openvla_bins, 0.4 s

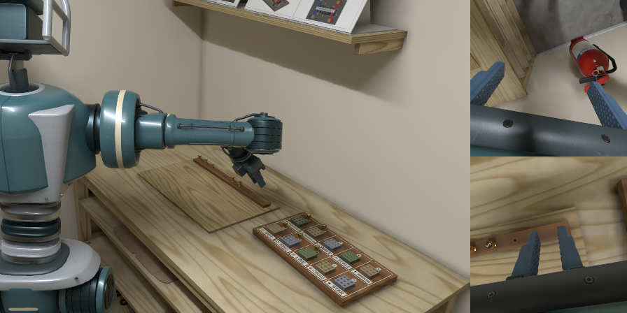R 75 79 1587, 40 65 64, 59 35 -73, 24. L -638 -278 1312, -5 91 41, -100 -2 -8, 110. Base. Camera 1688, 5 -91 -41

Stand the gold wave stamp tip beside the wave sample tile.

96 112 183 130 127 126 56 128 128 128 128 128 128 255 128 128 128
